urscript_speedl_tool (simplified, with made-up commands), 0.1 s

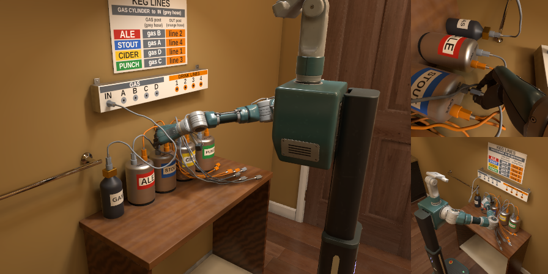R -206 497 1369, -50 56 66, -79 0 -61, 5, tips 15 32 124, 16 60 125, 7 45 62, -10 44 56, -23 42 51. Base. Camera 727, 0 32 95, 100 -1 0

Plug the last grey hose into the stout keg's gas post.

speedl(in_tool([0.000, 0.000, 0.000, 0.00, 0.00, 0.00]), a=5)
rq_move(255)
set_thumb([0.005, 0.032, -0.031])
set_index([0.010, -0.039, -0.029])
set_middle([0.000, 0.000, 0.000])
set_ring([0.000, 0.000, 0.000])
set_little([0.000, 0.000, 0.000])
set_base([0.000, 0.000, 0.00])
